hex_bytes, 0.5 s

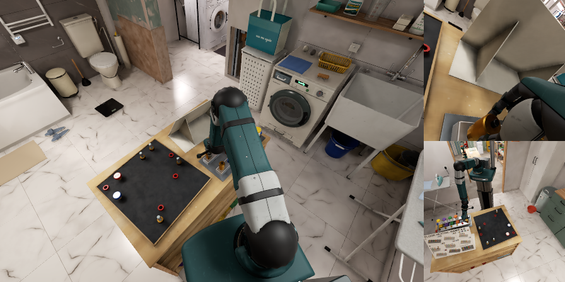R -20 900 622, 0 100 0, -24 0 97, 15, tips 13 25 125, 18 66 126, 7 44 69. Base. Head -18 52. Camera 1001, 0 79 62, 100 0 0

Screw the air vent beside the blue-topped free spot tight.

800800800800800800C5C78F6DA84382F91D841800800800800800800800800
